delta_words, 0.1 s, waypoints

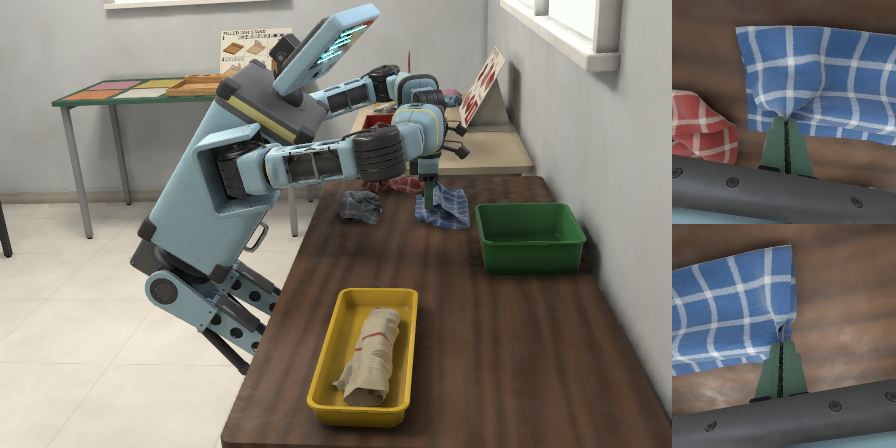R 195 585 1655, 0 100 1, -11 1 -99, 2. L 221 585 1844, 1 100 0, -26 0 -97, 2. Base. Camera 645, -2 35 93, 100 6 0

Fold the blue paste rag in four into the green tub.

R left 14 down 19 away 2 tipnear 1 open 2 L left 13 down 19 away 2 tipaway 0 open 1 B499499500
